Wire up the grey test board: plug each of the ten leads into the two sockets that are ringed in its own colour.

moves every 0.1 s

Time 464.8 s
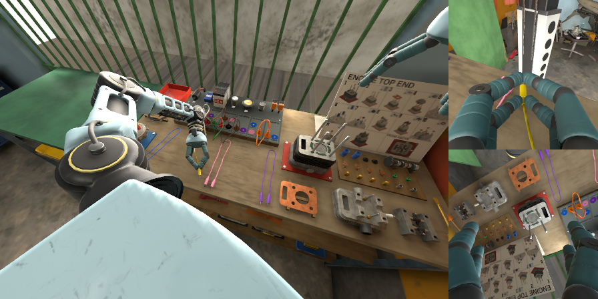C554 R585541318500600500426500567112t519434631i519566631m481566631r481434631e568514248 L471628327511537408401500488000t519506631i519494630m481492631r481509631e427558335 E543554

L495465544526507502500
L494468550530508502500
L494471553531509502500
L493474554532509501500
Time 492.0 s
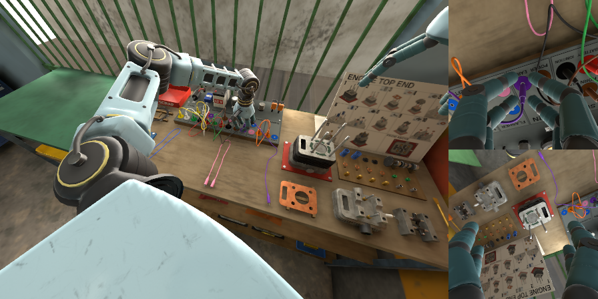C554 R585541318500600500426500567112t519434631i519566631m481566631r481434631e567513248 L518626377503600504420500560012t519514631i519485631m481486631r481514631e452544342 E543554

hold
Lt500495500i500506500m500505500r500494500
Lt500495500i500506500m500505500r500494500
Lt500498499i500502499m500502499r500498499
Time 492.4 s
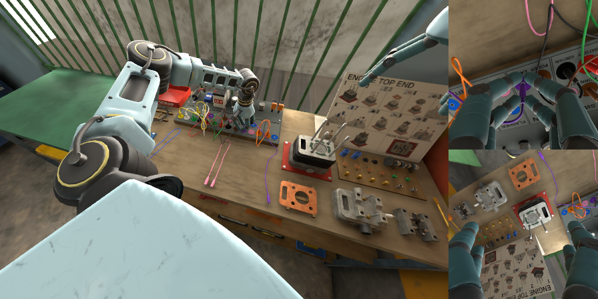C554 R585541318500600500426500567112t519434631i519566631m481566631r481434631e567513248 L518626377503600504420500560001t519509631i519491631m481489632r481509632e452544342 E543554

Lt500497498i500505497m500506497r500493496
Lt500495497i500509495m500511495r500488494
Lt500493496i500511494m500514493r500486493
Lt500495498i500508496m500511495r500489495
Lt500494498i500511495m500514494r500486494
hold
L499500499499500501500i500510496m500513495r500487495
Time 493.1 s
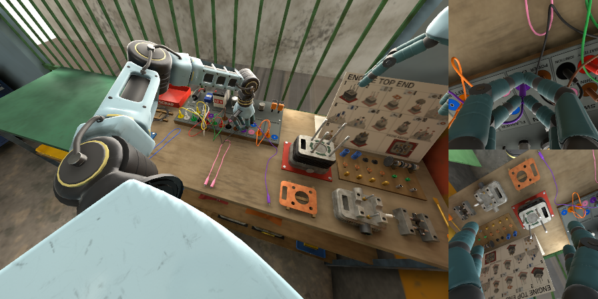C554 R585541318500600500426500567112t519434631i519566631m481566631r481434631e567513248 L518626377503600504420500560000t519506630i519494630m481491631r481508631e452544342 E543554

L499500498497500502500i500509496m500512495r500488495
L499502498495500504500t500495498
L498504497493500505500i500509496m500512495
L498507497492500506500r500489495
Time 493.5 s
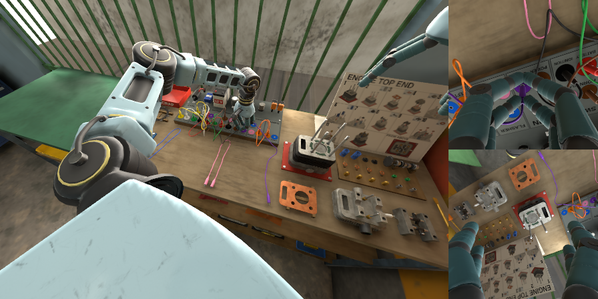C554 R585541318500600500426500567112t519434631i519566631m481566631r481434631e567513248 L518626377499600499420500560000t519506630i519494630m481490631r481508631e454545343 E543554

L497510497492500506500m500511495
L498512498494501505500i500508496
L498514499496500504500
L499513499m500511496
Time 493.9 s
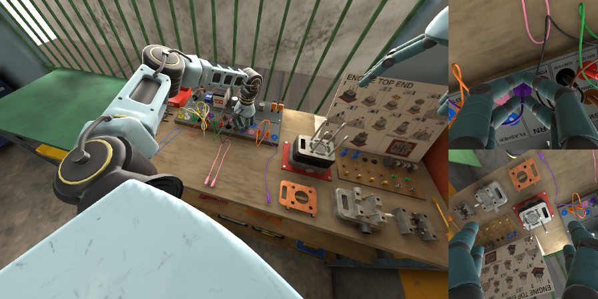C554 R585541318500600500426500567112t519434631i519566631m481566631r481434631e567514249 L517628378495600493420500560000t519506630i519494630m481490630r481508631e459547344 E543554

Lt500496498i500506497m500509497r500491496
L498512499r500491497
hold
Li500507497
hold
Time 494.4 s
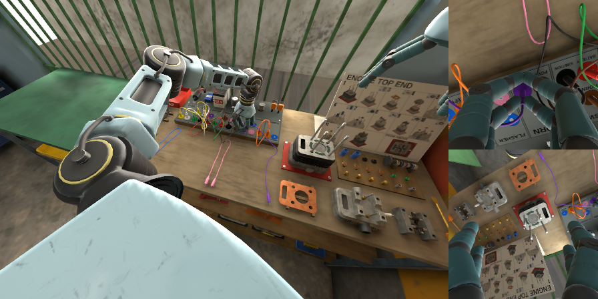C554 R585542319500600500426500567112t519434631i519566631m481566631r481434631e568514250 L518628378495600493420500560000t519506630i519494630m481490630r481508630e460547344 E543554

L498510499
L499503499
L500495498
L500494498
Li500508497m500510497
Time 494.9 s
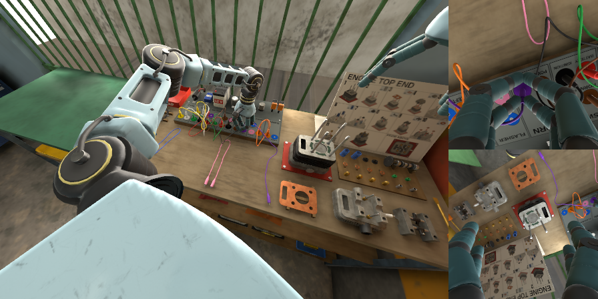C554 R585542318500600500426500567112t519434631i519566631m481566631r481434631e567514248 L517627376493599492420499560000t519506630i519494630m481490631r481508631e459546342 E543554

Lm500511496r500489495
Li500508496r500489495
Lt500495498i500508496
hold
Lt500496499i500507497m500510496r500490496
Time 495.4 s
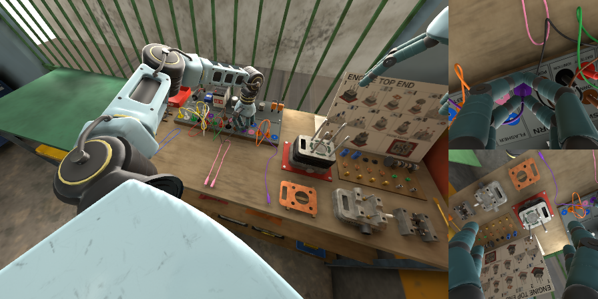C554 R585541318500600500426500567112t519434631i519566631m481566631r481434631e567513248 L517627376493599492420499560000t519506630i519494630m481490631r481508631e459546342 E543554

Lt500501500i500501499m500504498r500496498
Lt500505500i500495500m500499499r500502499
Lt500506501i500493501m500497500r500504500
L500498499m500497500r500504500
hold
